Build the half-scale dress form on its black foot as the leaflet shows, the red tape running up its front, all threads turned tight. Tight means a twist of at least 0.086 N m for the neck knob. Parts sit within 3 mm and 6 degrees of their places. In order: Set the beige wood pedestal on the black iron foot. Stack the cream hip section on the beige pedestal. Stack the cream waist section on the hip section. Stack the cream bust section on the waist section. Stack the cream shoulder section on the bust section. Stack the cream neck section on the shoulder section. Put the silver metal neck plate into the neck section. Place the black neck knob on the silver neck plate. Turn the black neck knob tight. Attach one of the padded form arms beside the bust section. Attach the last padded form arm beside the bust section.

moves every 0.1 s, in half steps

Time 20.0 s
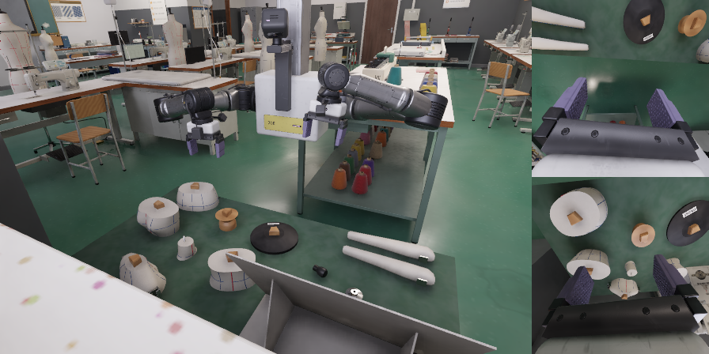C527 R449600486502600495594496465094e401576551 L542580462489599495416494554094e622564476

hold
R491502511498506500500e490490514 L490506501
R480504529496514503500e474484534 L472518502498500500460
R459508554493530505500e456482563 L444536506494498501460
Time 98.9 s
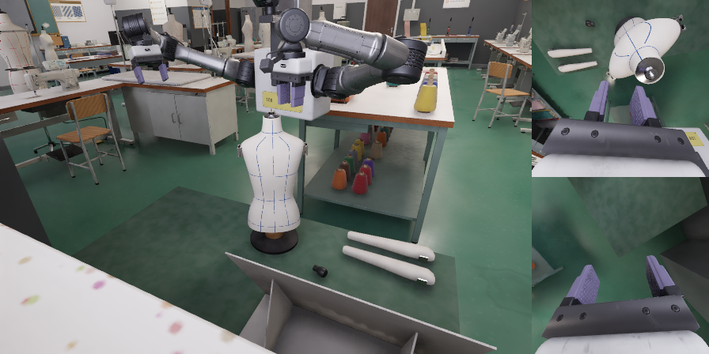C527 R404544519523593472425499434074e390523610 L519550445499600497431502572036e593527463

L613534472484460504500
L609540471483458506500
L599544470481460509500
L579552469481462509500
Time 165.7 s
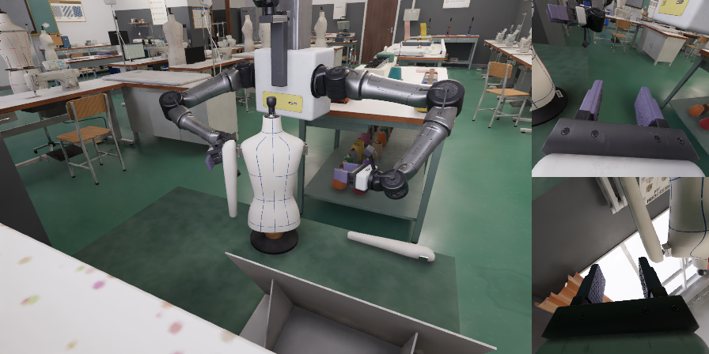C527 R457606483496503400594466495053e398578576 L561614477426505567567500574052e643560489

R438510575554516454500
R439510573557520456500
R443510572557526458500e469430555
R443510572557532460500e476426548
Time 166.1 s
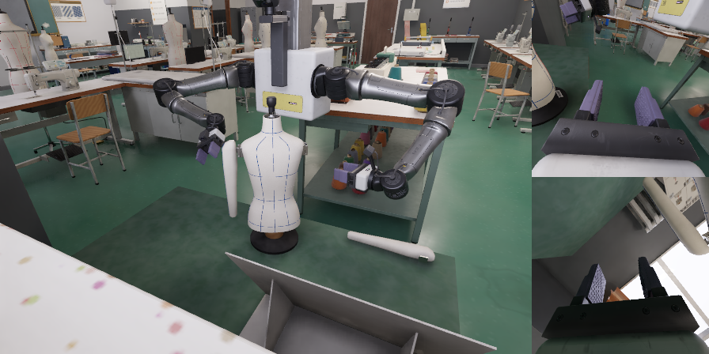C527 R444608498490542410577446466053e389566590 L561614477426505567567500574052e643560489

R443510572555536462500e482426543
R444508574554538464500e486436546 Le500502500
R442508579552542467500e488448548 Le502502502
R441506583550546469500e491456550
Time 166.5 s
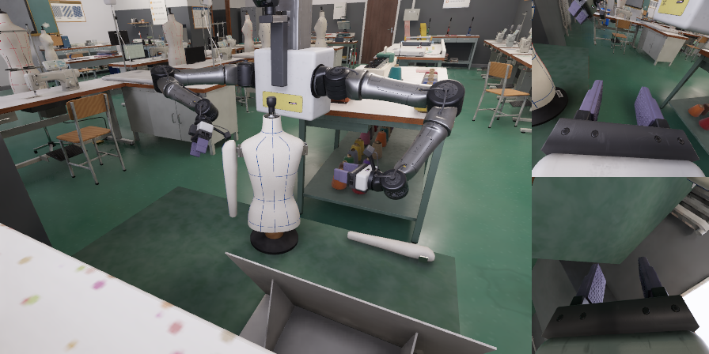C527 R433610514484575435550450430053e386553600 L561614477426505567567500574052e643560489

R437506587545550472500e490466560
R434504590541552474500
R430502592533552479500
R431500588528548482500
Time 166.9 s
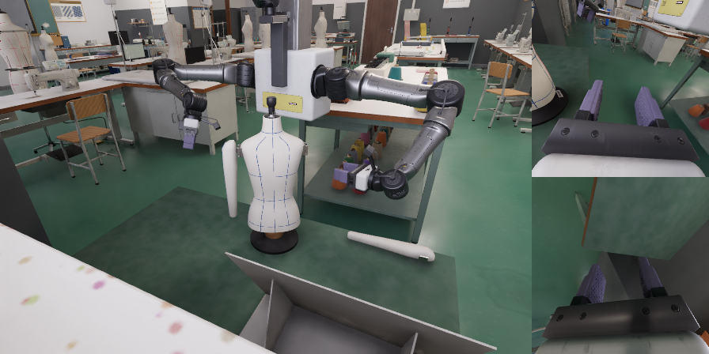C527 R420611532482592465513467407053e384548614 L561614477426505567567500574052e643560489

R445502572520538487500
R461500552513526492500
R479500525506514497500
R491500507502506500500
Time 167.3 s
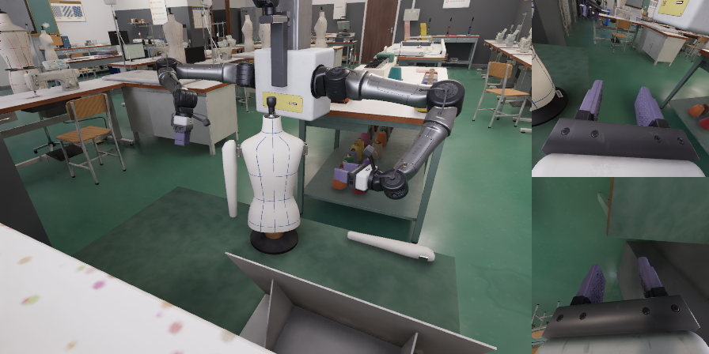C527 R412611543483596478493476403053e384549625 L561614477426505567567500574052e643560489

R498500500
hold
B500500501
B496499509
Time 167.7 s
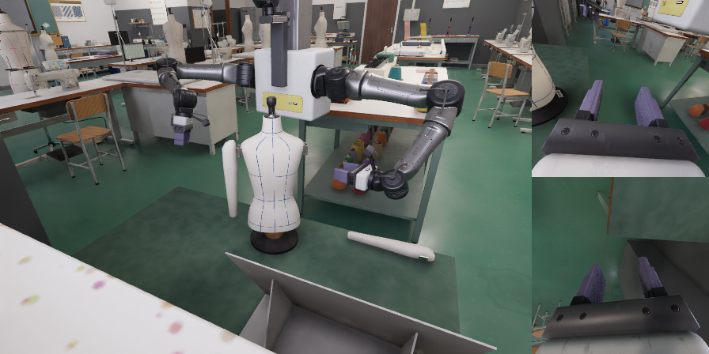C527 R412611543483596478492477403053e384549624 L561614477426505567567500574052e643560489

B490498525
B483497543
B477497558
B473497567
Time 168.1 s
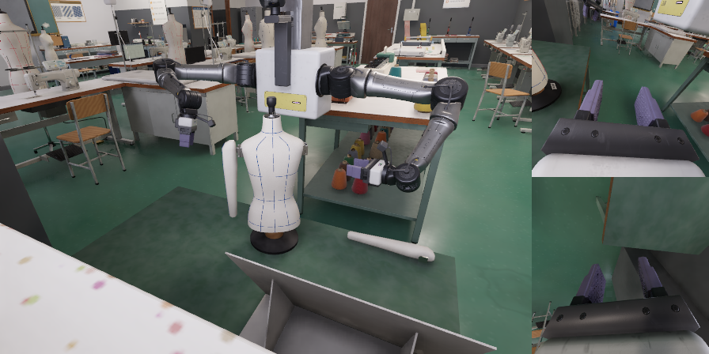C527 R420611536485596477503477403053e384549614 L576614486419505559559500581052e656560507

B472498571
B473499568
B477501559
B482502546
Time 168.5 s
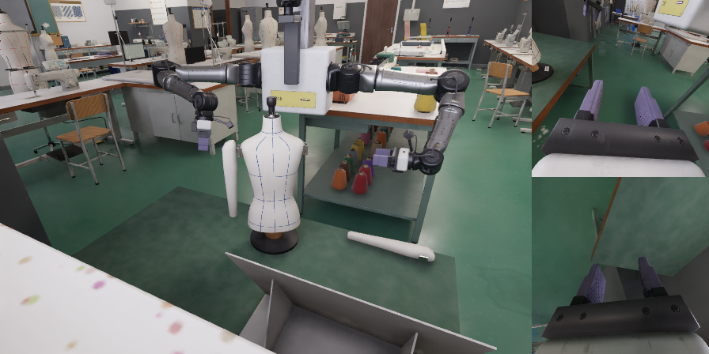C527 R439611526490596474521477405053e389549595 L601614507409506542542500591052e676560542

B489501529
hold
hold
hold
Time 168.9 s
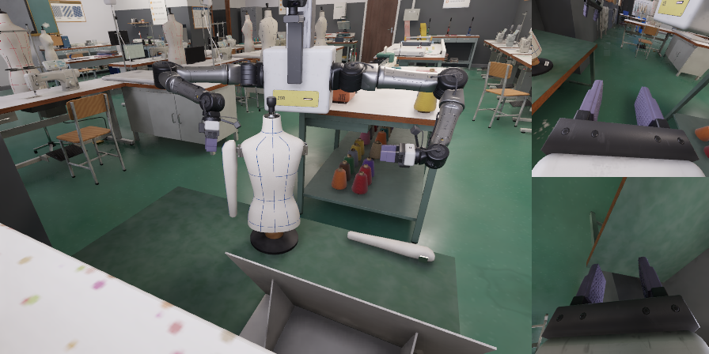C527 R445611523491596474526477406053e391549590 L607614513407505537537500593052e680560552

hold
hold
hold
hold
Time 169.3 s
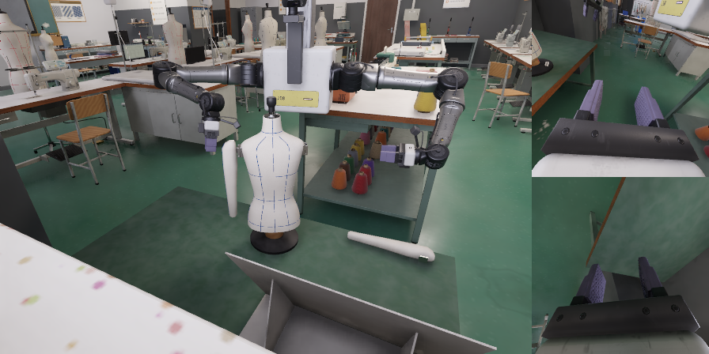C527 R445611523491596474526477406053e391549590 L607614512408505538538500593052e680560551

hold
hold
hold
L498498484511498492500
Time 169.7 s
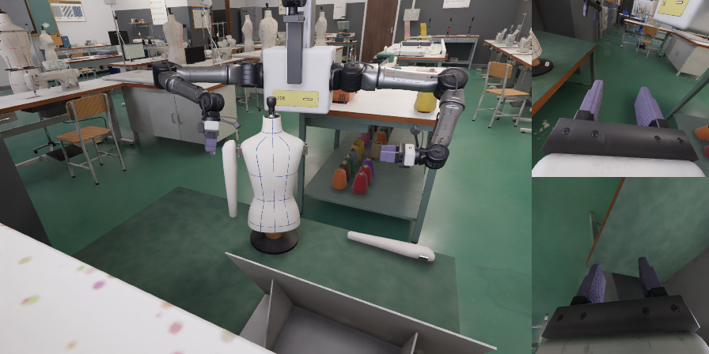C527 R445611523491596474526477406053e391549590 L607614512408505538538500593052e680560551

L493494465522498483504
L490490439538496469500
L488488425551492457500
L487488421556488450500
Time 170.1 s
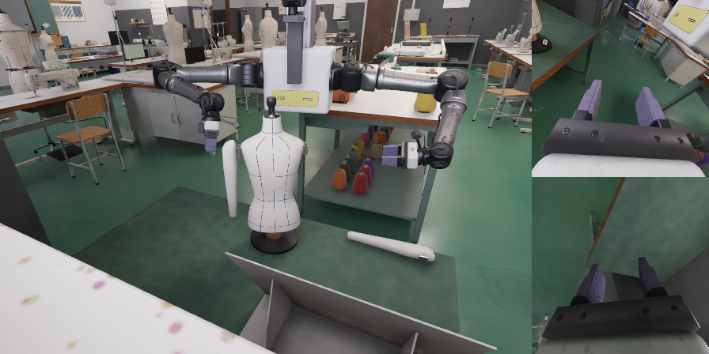C527 R445611523491596474526477406053e391549590 L606612504408513538534476591055e678561547

L487490423557484448500
L488492425557480446500
L488494427557476446500
L490498429555472446500
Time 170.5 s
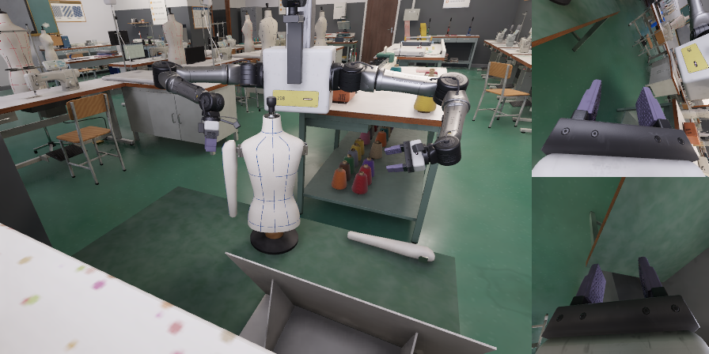C527 R445611523491596474526477406053e391549590 L603610486413534536502430572056e674562538

L491504431553468444500
L491510433551464445500e471490453
L491516435549460445500e467488450
L493520434547456445500e465490452
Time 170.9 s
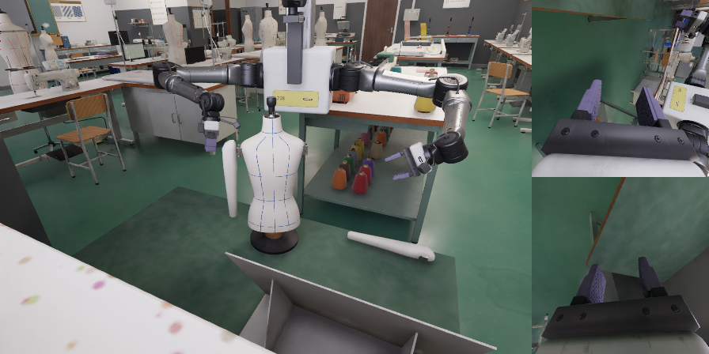C527 R445611523491596474526477406053e391549590 L601612472422554532458418538056e668561529

L493526436543454446500e463490453
L492532441541450448500e461488453
L494536440538448450500
L494540440536444451500
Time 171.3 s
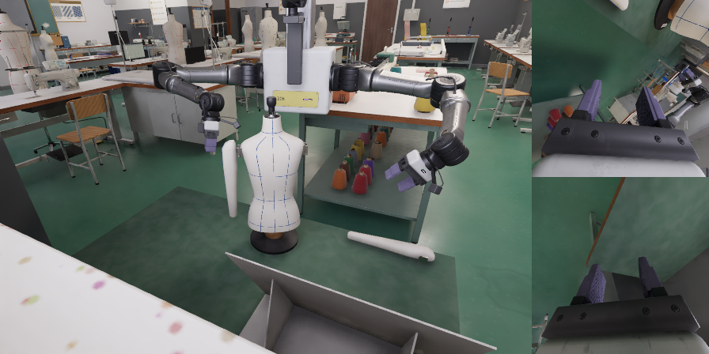C527 R445611523491596474526477406053e391549590 L600618459436572527424435494056e660559519

L494542440534442451500
L494542440530438454500
L494544440526436456500
L494548438525434458500
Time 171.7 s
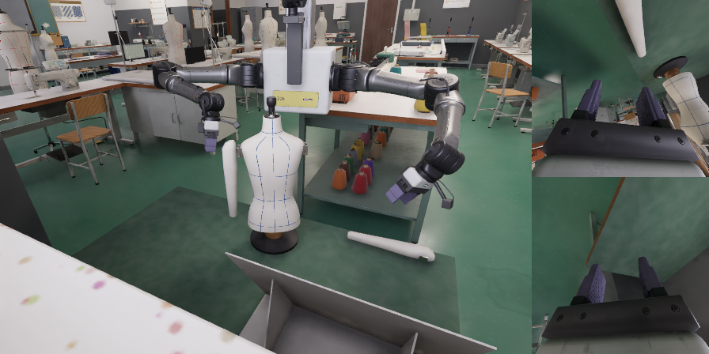C527 R445611523491596474526477406053e391549590 L599627447452586520421468448056e649558509

L493552436523432461500
L492558439519432465500
L491562447514438468500
L491560465509454477500
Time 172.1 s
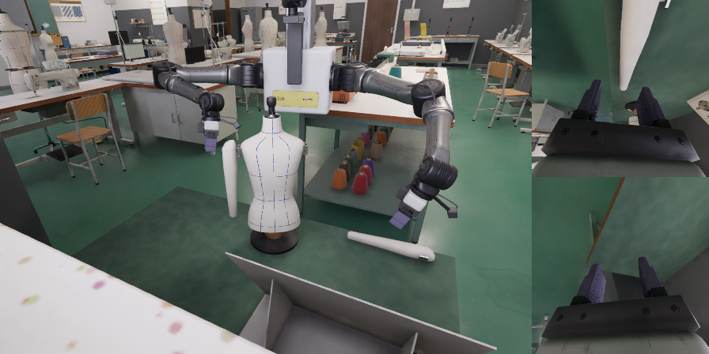C527 R445611523491596474526477406053e391549590 L597638435467593514448495414056e634562500

L494552483504472487500
L497532494501488496500
L500512500502496498500
L500500500
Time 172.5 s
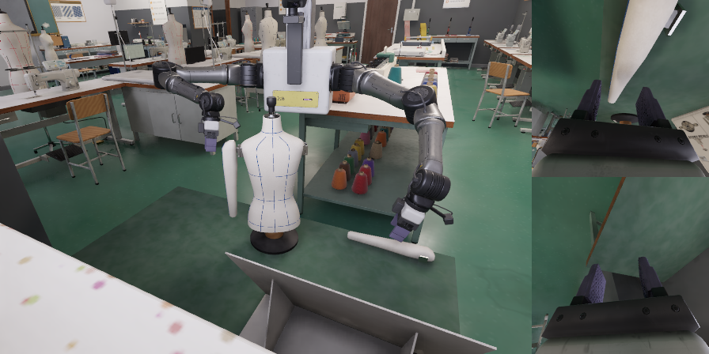C527 R445611523491596474526477406053e391549590 L596645432471595512460500408056e628565498

hold
L498502500
L496514499
L492530497
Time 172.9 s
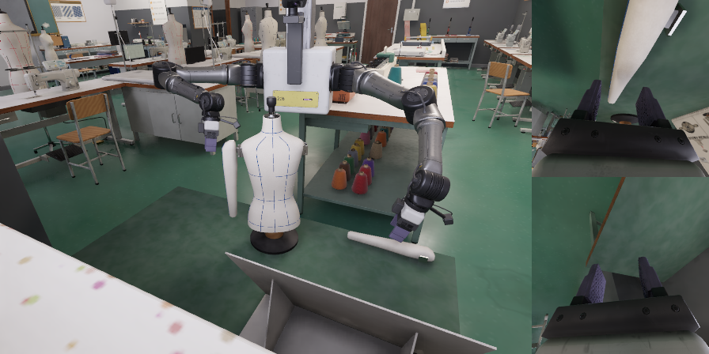C527 R445611523491596474526477406053e391549590 L596646432472595513460500408056e627566497

L488550500498500500500
L486562502e471538496
L488558504e469536494
L492542501
